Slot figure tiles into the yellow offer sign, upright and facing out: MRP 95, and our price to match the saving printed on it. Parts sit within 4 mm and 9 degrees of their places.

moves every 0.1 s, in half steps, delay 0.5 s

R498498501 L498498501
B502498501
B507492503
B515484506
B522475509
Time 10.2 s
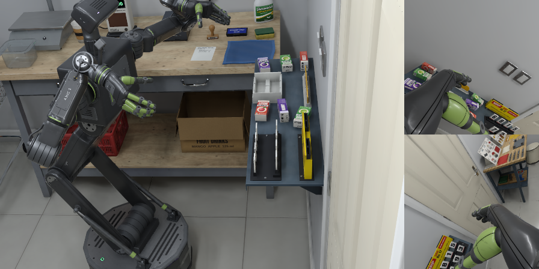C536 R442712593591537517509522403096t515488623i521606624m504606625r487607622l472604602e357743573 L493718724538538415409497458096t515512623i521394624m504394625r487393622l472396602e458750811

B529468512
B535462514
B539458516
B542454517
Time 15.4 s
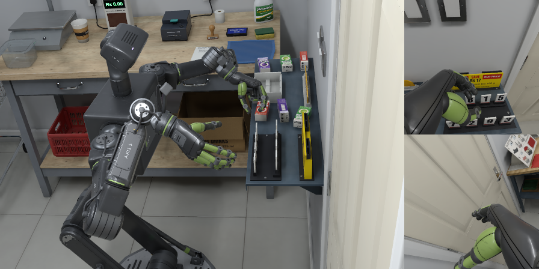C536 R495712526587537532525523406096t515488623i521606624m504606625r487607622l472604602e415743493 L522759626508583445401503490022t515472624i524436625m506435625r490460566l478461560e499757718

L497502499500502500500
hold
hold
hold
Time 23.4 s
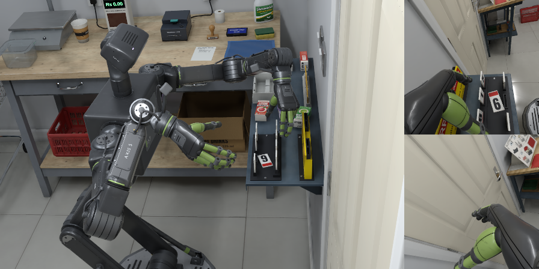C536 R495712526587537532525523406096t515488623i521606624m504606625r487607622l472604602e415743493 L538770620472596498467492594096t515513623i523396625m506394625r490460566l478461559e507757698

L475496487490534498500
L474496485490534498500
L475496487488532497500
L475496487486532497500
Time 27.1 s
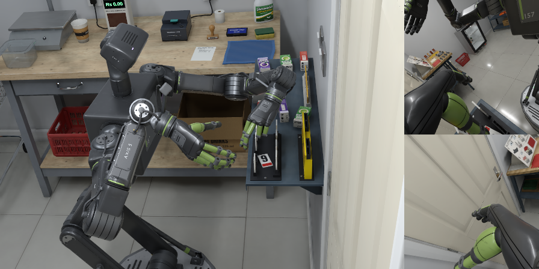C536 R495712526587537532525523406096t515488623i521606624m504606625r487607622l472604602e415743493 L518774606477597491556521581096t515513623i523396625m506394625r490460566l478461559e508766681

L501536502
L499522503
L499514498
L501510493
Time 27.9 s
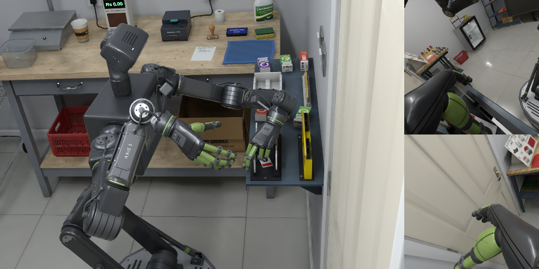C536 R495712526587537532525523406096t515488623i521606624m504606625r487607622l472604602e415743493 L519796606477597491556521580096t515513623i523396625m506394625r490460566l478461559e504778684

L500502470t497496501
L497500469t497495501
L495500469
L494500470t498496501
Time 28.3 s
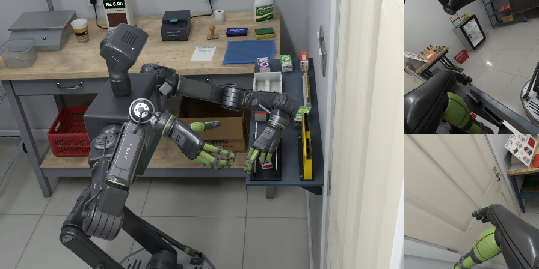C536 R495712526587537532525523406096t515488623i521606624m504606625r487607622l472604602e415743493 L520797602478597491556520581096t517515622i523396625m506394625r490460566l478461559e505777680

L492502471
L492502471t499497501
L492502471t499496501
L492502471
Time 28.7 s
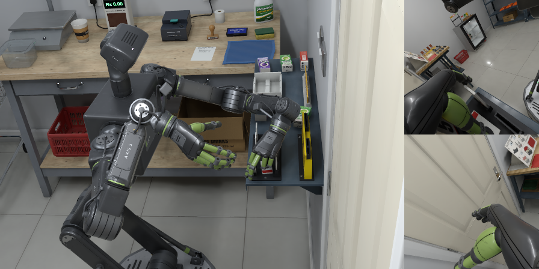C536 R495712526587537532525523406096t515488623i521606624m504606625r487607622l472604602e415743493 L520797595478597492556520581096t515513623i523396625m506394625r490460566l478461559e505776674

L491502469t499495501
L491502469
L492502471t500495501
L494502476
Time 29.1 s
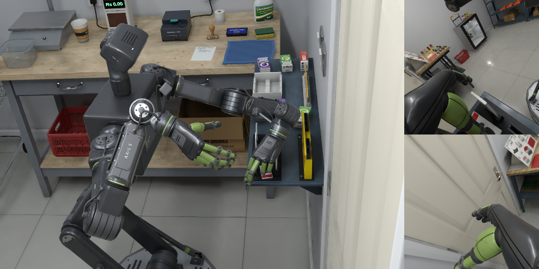C536 R495712526587537532525523406096t515488623i521606624m504606625r487607622l472604602e415743493 L519797588478597492556520581096t514513622i523396625m506394625r490460566l478461559e505775668

L496502486
L496502495
Lt499497500
hold
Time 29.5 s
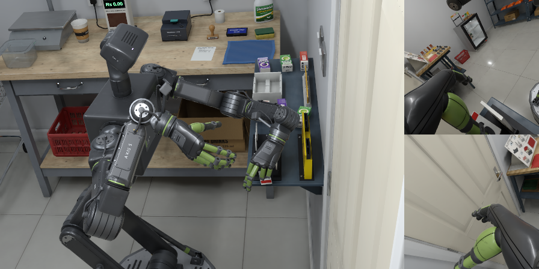C536 R495712526587537532525523406096t515488623i521606624m504606625r487607622l472604602e415743493 L518797581478597492556520581096t514512622i523396625m506394625r490460566l478461559e504774663

hold
Lt500497501
hold
hold
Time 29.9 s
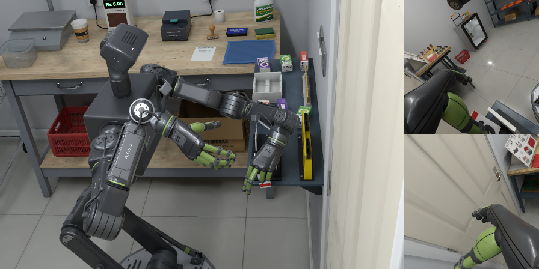C536 R495712526587537532525523406096t515488623i521606624m504606625r487607622l472604602e415743493 L517797579478597492556519581096t515510623i523396625m506394625r490460566l478461559e504773660

hold
hold
Lt500498500
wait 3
Lt501498500
hold
hold
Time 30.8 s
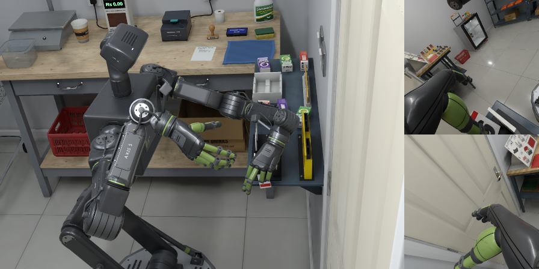C536 R495712526587537532525523406096t515488623i521606624m504606625r487607622l472604602e415743493 L517797579478597492556519581096t515510623i523396625m506394625r490460566l478461559e504773660

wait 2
Rr500499500
Ri501500500m501500500r500482501l500495503
Ri502500500r501452490l503467506
Rm502500500r502437461l507440489 Lt501498501
Ri502500500r502455449l507442460
Rr501481459l502469454
Rl500494469
Rr501500496l501501489
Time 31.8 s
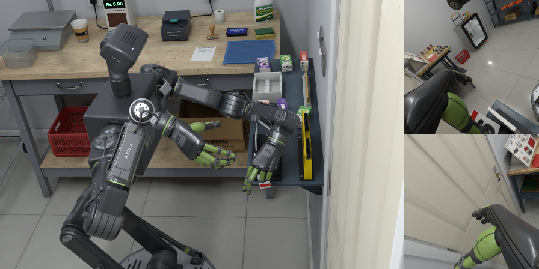C536 R495712526587537532525523406096t515488623i522605624m504606625r487596623l472601604e415743493 L517797579478597492556519581096t515510622i523396625m506394625r490460566l478461559e504773660

Rr501500498l500501497
Rr501500498l501500498
Rr500501496
hold
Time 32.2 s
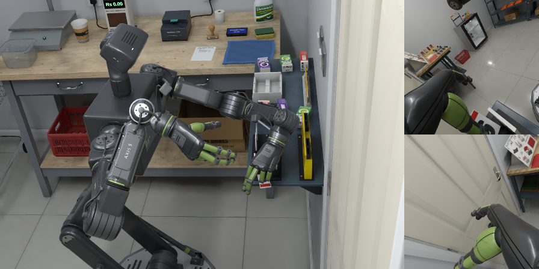C536 R495712526587537532525523406096t515488623i524605624m506606625r489540572l478538566e415743493 L517797579478597491556519580096t515510623i523396625m506394625r490460566l478461559e504773660

hold
hold
hold
hold
hold
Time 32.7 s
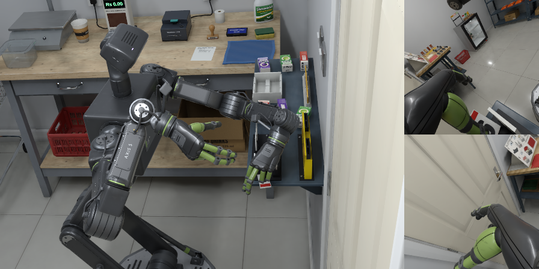C536 R495712526587537532525523406096t515488623i524605624m506606625r490540568l479539560e415743493 L517797579478597491556519580096t515510623i523396625m506394625r490460566l478461559e504773660

R510508493502498505500t500511501i500485501m500488500
R522520486507498512500
R537536475511496519500t500513501i500487500m500488500
R549548468513494525500t500512500i500490500m500488500
R554560463517494530500t500513500i500488500m500488500
R552566464517494530500t500512500i500488500m500488500
R549576472517492530500t500511500i500488500m500488500
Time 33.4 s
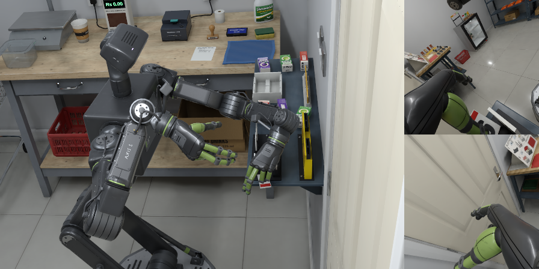C536 R496713525586538533525524406096t515490624i524602625m506604625r490541566l479539560e415743493 L517797579478597491556520580096t515510623i523396625m506394625r490460566l478461559e504773660

R544580481518492527500t500511500i500488500m500488500
R537574499519490524500t500510500i500489500m500488500
R531568517522488521500t500509500i500494500m500490500
R526564535523486518500t500508500i500496500m500495500e522516506
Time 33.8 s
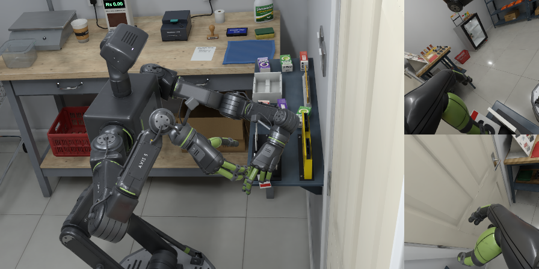C536 R505724519577549541523538410063t515507624i524584626m506587625r490541566l479539560e419746493 L517797579478597491556519580096t515510623i523396625m506394625r490460566l478461559e504773660

R523568547525484517500t500503500m500497500 Le501498502
R522568551525484517500
R523570553525484517500t500504499i499497499m500496499l500500499
R523572553525484517500t500502500i500501500m500499500l500501500
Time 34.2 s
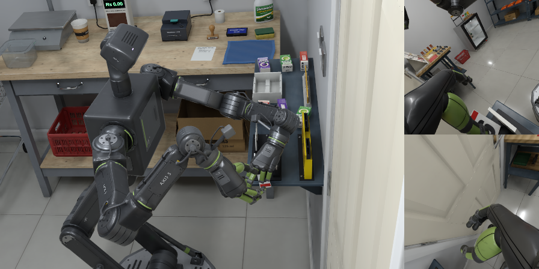C536 R515741515562557554520555419035t515520624i524569626m506572626r490541566l479539560e424750494 L517797578478597492556519581096t516510623i523396625m506394625r490460566l478461559e504773660

R523572553527484517500i500501500
R519568553527484517500
R515566555527486517500
R510566557527488517500
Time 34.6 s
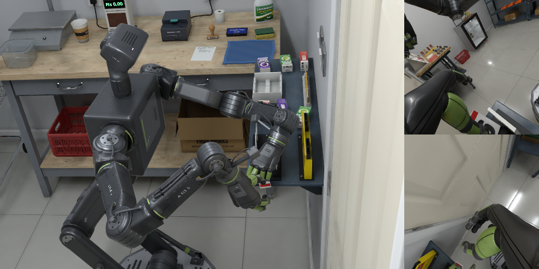C536 R520756524547553571520571433024t515526625i524565626m506566626r490541566l479539560e429754496 L517797579478597491556520580096t515510623i523396625m506394625r490460566l478461559e504772660

R506566559529492516500
R502564560529494516500
R500562559529492516500
R500562559530492518500
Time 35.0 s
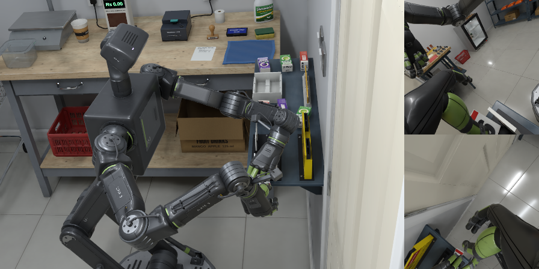C536 R525771536531542585517586451022t515528624i524565625m506565625r490541566l479540560e436761499 L517797579478597491556520581096t516510623i523396625m506394625r490460566l478461559e504772660

R500564559530492518500
R499560557529494516500
R497554554525494513500
R496542541518496512500
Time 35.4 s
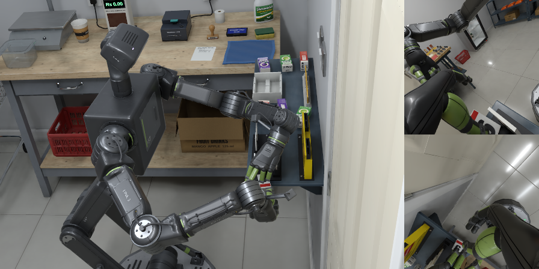C536 R526785548520526594509596472022t515528624i524565625m506565625r490541566l479540560e441770503 L517797579478597491556520581096t516509623i523396625m506394625r490460566l478461559e504772660

R497528528512496508500
R497512514506498504500
hold
hold
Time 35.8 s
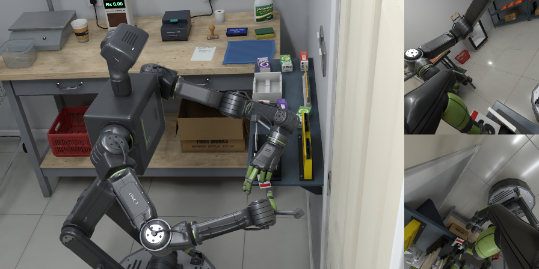C536 R526798561512506599497600495022t515528624i524565625m506565625r490541566l479540560e444780510 L517797579478597491556520581096t516509623i523396625m506394625r490460566l478461559e504772660

hold
hold
R499496503
R497494503
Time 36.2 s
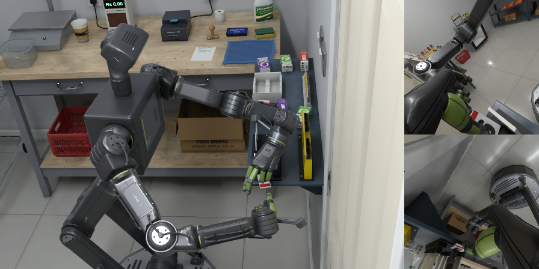C536 R526805567509496599491599505022t515528624i524565625m506565625r490541566l479540560e446785514 L517797579478597491556520581096t516509623i523396625m506394625r490460566l478461559e504772660

hold
hold
R499498503
hold
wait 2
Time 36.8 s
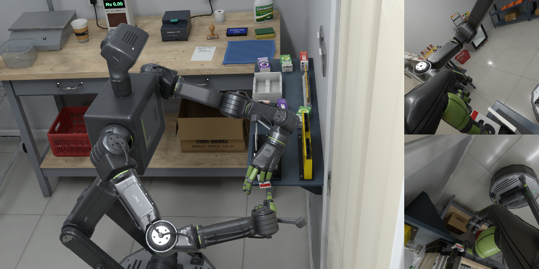C536 R526804567510496599491599505022t515528624i524565625m506565625r490541566l479540560e446785514 L517797579478597491556520581096t516509623i523396625m506394625r490460566l478461559e504772660

Lt500498500
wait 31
R496490515497500499500
R492482527496500500500
R491478534493502499500
R491478534493502499500
R492484527494502501500
R494490522
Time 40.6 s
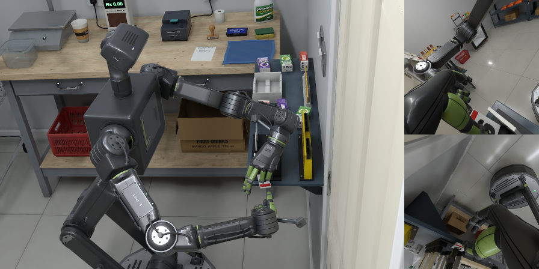C536 R526804567510496599491599505022t515528624i524565625m506565625r490541566l479540560e446785514 L517797579478597491556520581096t516509622i523396625m506394625r490460566l478461559e504772660

R495496519
R496498517
R498498512
hold
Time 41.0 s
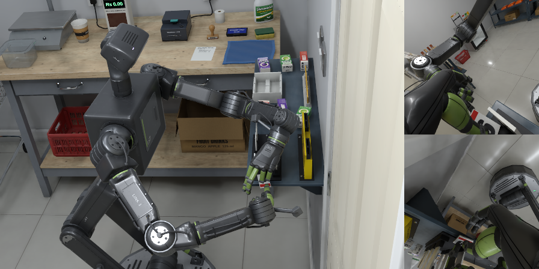C536 R524801573510500599492600500022t515528624i524565625m506565625r490541566l479540560e446784513 L517797579478597491556520581096t516509622i523396625m506394625r490460566l478461559e504772660

hold
hold
hold
hold
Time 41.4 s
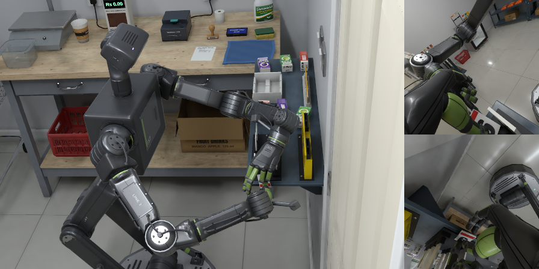C536 R524800577511502599491600499022t515528624i524565625m506565625r490541566l479540560e446784513 L517797579478597491556520581096t515509622i523396625m506394625r490460566l478461559e504772660

hold
hold
hold
hold
hold
hold
hold
Lt500498501
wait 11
R501500502t500505500i500495500m500495500
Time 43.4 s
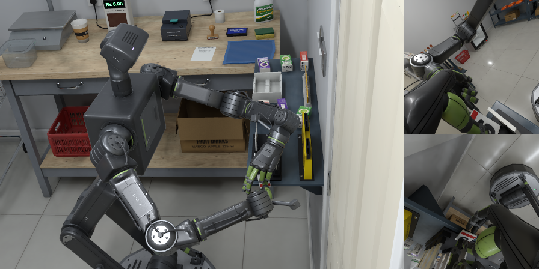C536 R524800578511502599491600499022t515528624i524565625m506565625r490541566l479540560e446785513 L517797579478597491556520581096t515509623i523396625m506394625r490460566l478461559e504772660

R503502501500498500500
Rt500505500i500495500m500494500
Rt500505500i500494500m500494500
Rt500505500i500495500m500495500
Rt500505500i500494500m500494500
Rt500505500i500494500m500499500
Rt500505500i500494500m500500499
Rt500501499i500498499m500497498
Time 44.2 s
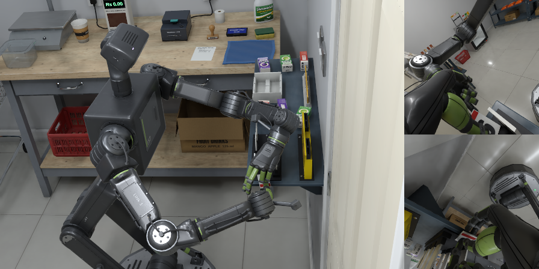C536 R524800577510502599491600499011t515533625i524560626m506559626r490541566l479540560e447785514 L517797579478597491556520581096t516509623i523396625m506394625r490460566l478461559e504772660

Rt500505498i499497498m500494498l500500499
Rt501509496i498494497m500492497r500500497l500500497 Lt499498500
Rt501513495i498495497
Ri499496498r500500497l501500497
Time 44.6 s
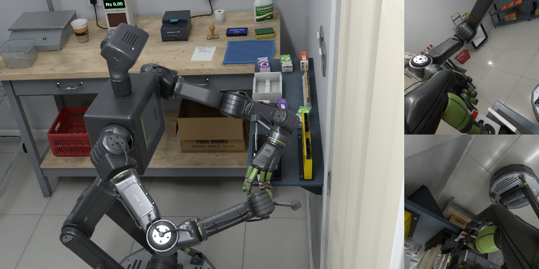C536 R524800577510502599491600499002t515538625i524554626m506556626r490541566l479540560e447785514 L517797579478597491556520581096t516509623i523396625m506394625r490460566l478461559e504772660

Ri499497498r500500497l501501498
Rt502512496i499497498m499495498l501501498
Ri499497498r500500497l500500498
Ri499497498r500500497l500500498
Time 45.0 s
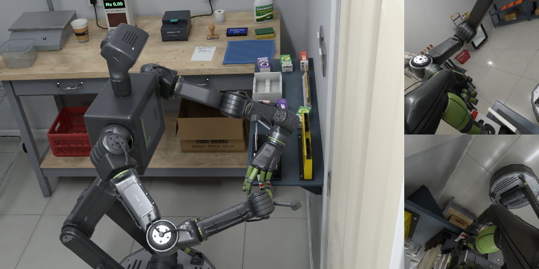C536 R524800577510502599491600499000t515538624i524551626m506554625r490541564l478540558e447785514 L517796579478597491556520581096t516509623i523396625m506394625r490460566l478461559e504772660

hold
Rt502513496i499497498r500501497l500501498
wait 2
Ri500496498r499501499l500501498 L494490501
L494476501
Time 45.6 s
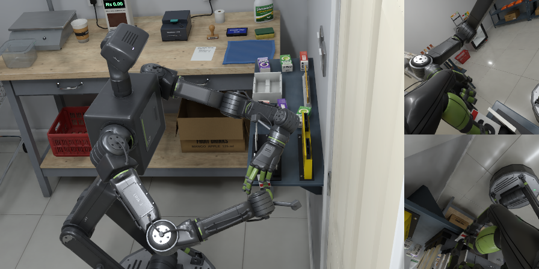C536 R524800577510502599491600499000t515538624i523551626m506554625r490541560l479540554e447785514 L517796579478597492556519581096t516509623i523396625m506394625r490460566l478461559e504772660

L494448501t500500501
L495424502t500503500
Ri499498498m500496498r500501499 L495404502t500504500
L497396503
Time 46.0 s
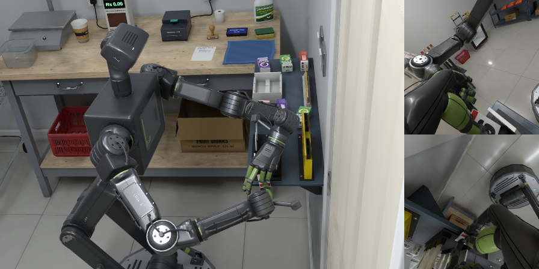C536 R524800577510502599491600499000t515538624i523551626m506554625r490541557l478541552e447785514 L517796579478597492556519581096t515509623i523396625m506394625r490460566l478461559e504772660

L497392503
R498496501 L496394506
R497488499 L497400523e507430506
R498480496e502496499 L498410540501496502500e511436530
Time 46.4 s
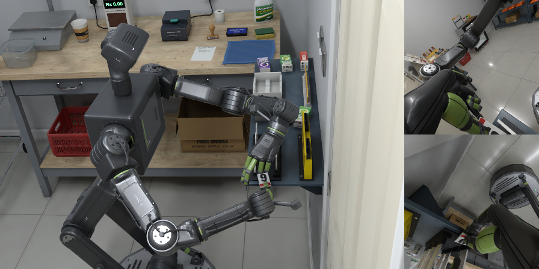C536 R524800577510502599491600499000t515538625i524551626m506554626r490542556l478542551e447785514 L517784578478597491556520580096t515510623i523396625m506394625r490460566l478461559e505768659

R499474498e504484494 L500440546500482504500e513472549
R499470498 L499470544499472507500
R499460494 L501488548500466511500
R500450489 L500490555500466511500
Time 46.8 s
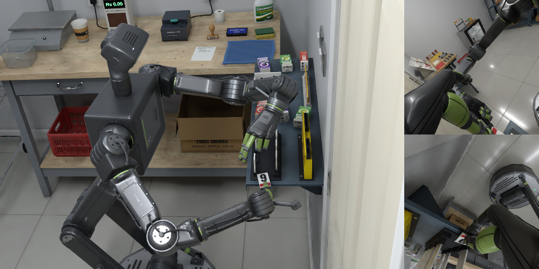C536 R524800577510502599491600499000t515538625i524551626m506554626r490543556l478542550e447785514 L516762579477597491556521580096t515512623i523396625m506394625r490460566l478461559e507755656

R501442487 L498492560500466509500
R500444489 L498494564501466508500
R499454494 L501494567502466510500
R498466496 L501494567500466511500
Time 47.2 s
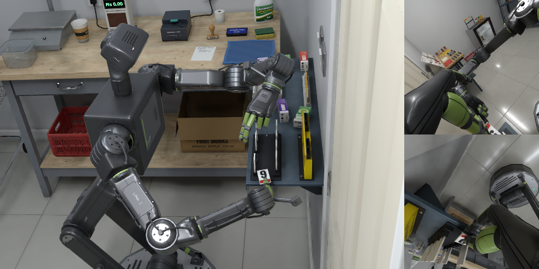C536 R524795576510502599491600499000t515538625i524551626m506554626r490543556l478542550e447782512 L517751588476596487543522588096t515512623i523396625m506394625r490460566l478461559e509748666

R499480498 L501494567500466509500
L498494566500466509500
L498494566500466509500
L500494565500466509500
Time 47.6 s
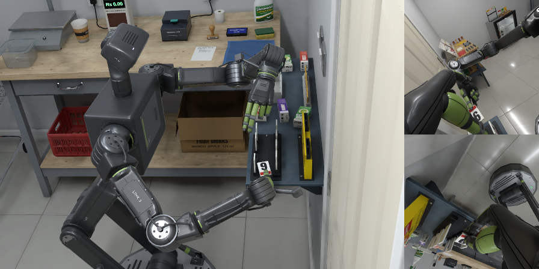C536 R525783573510502599491600499000t515538625i524551626m506554626r490543556l478542550e449777511 L517750600473595481517524596096t515512623i523396625m506394625r490460566l478461559e510754683

L500494565502466510500
L498494566502466510500
L498494564500466509500
L499494564500466509500
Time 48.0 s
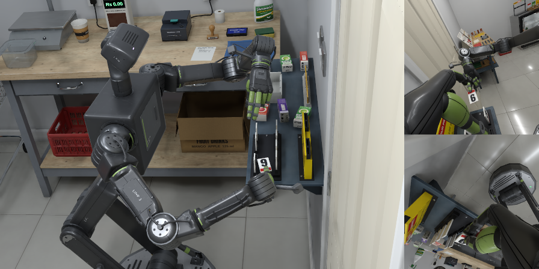C536 R525780572510502599491600499000t515538625i524551626m506554626r490543556l478542550e449775511 L517749614473593474490524596096t515512623i523396625m506394625r490460566l478461559e507757700

L499494564502468510500
L499494564502468510500
Rt503513496i499497498 L498494564500466509500
L498494564500466509500
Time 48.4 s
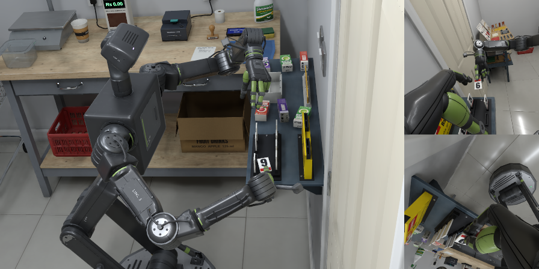C536 R525780573510502599491600499000t515538625i524551626m506554626r490543556l478542550e449775511 L518748628474591467463522590096t515512623i523396625m506394625r490460566l478461559e500758716

L498492564501466508500
L499492562501466508500
L499494562500466511500
L499494562500466511500
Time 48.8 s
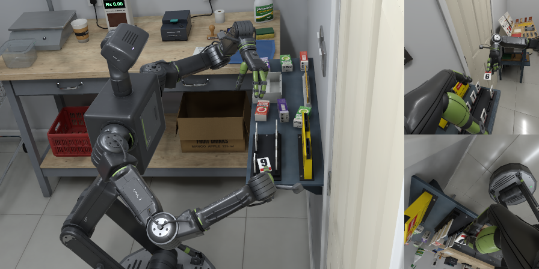C536 R525780573510502599491600499000t515538625i524551626m506554626r490543556l478542550e449775511 L518746641477589461440518578096t515512623i523396625m506394625r490460566l478461559e491757729

L498494564501466508500
L498494564501466508500
L497494563502466510500
L498492560502468510500
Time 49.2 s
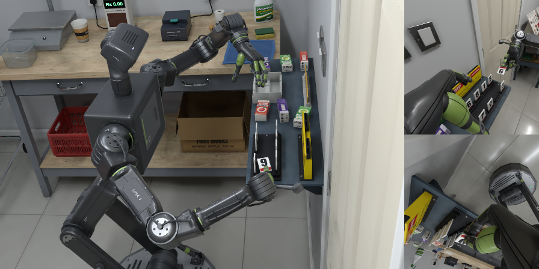C536 R525780573510502599491600499000t515538625i523551626m506554626r490543556l478542550e449775511 L518745655482588456421514560096t515512623i523396625m506394625r490460566l478461559e479755741

L499492557501468508500
L499494553499470507500
Rt504514495i499497498 L498496540501478506500
L497496528502486504500
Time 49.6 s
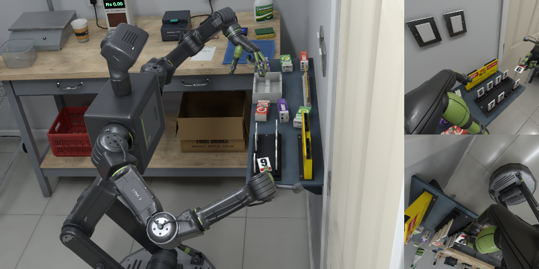C536 R525780573510502599491600499000t515538625i523551626m506554626r490543556l478542550e450775511 L518744669488587452408508537096t515512623i523396625m506394625r490460566l478461559e466750750

L497496512501492502500
hold
hold
L497498499
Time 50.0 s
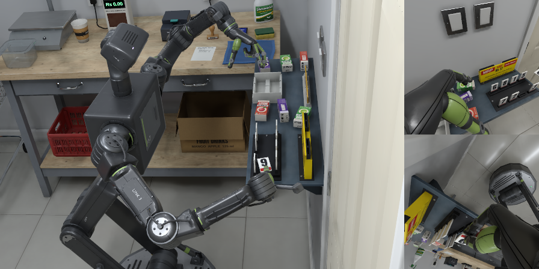C536 R525780573510502599491600499000t515538625i523551626m506554626r490543556l478542550e450775511 L519743681494586450401502515096t515512623i523396625m506394625r490460566l478461559e455746754

hold
R495498498
hold
R497498497
hold
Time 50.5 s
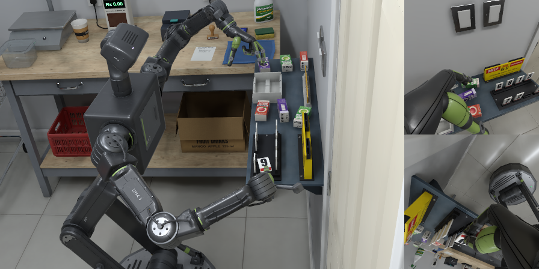C536 R525780573510502599491600499000t515538625i523551626m506554626r490543556l478542550e450775511 L519743684495586450401500510096t515512623i523396625m506394625r490460566l478461559e452745755

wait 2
R500486515504502494500
R504472535507504491500
R509456560511504484500 L497498499
R513446575513506479500
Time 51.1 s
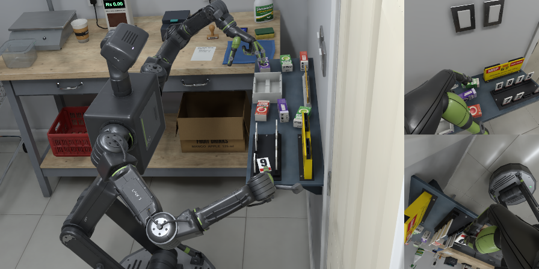C536 R524780573510502599491600499000t515538625i523551626m506554626r490543556l478542550e449775511 L519743684495587450401500510096t515512623i523396625m506394625r490460566l478461559e452745755

R514440583514508477500
R515440585516508476500
R518450582514512472500
R519466574511516471500
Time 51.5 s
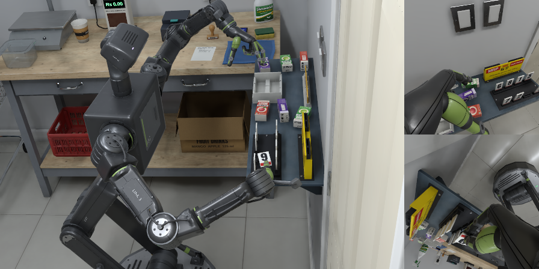C536 R525776578512498599496600502000t515538625i523551626m506554626r490543556l478542550e450776511 L519743684495587450401500510096t515512623i523396625m506394625r490460566l478461559e452745755

R518478566510520472500
R515482559510522472500
R506478554511520469500
R499472548513516470500
